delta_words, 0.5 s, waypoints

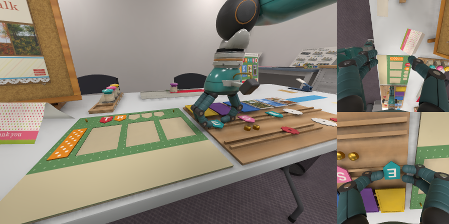R 129 158 270, -1 100 -1, -97 -1 -26, 35, tips 0 -27 130, 12 26 130, -12 25 130. L -361 -115 130, 0 100 0, -25 -1 97, 67, tips 0 43 146, 12 -41 146, -12 -41 146. Base. Head -14 24. Camera 930, 0 41 91, 100 0 0

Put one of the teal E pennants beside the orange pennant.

R right 1 close 7t500503500i500495499m500496499 L open 1t500500500i500500500m500500500
